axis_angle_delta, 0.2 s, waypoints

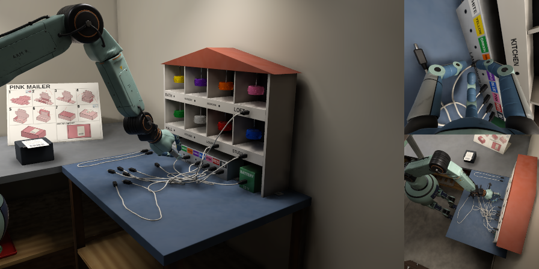R 676 118 58, 75 27 -60, 58 -71 41, 20, tips 0 -19 147, 16 9 146, -14 8 146. Base. Camera -17 -975 454, 58 78 -24, 80 -59 1

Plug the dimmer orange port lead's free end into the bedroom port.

position: -0.8 -0.1 0.5; rotation: -0.06 0.08 0.99 13.6; gripper: 2.1; thumb: 0.0 0.0 0.0; index: 0.0 0.0 0.0; middle: -0.2 0.2 0.1
base: 0.0 0.0 0.0
